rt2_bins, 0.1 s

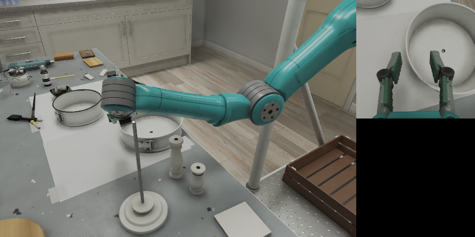R 949 -323 134, -23 -68 -69, -97 19 13, 45. Camera 1157 342 574, -44 -71 -55, -85 52 0

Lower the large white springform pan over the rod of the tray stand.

0 129 123 124 128 128 125 134
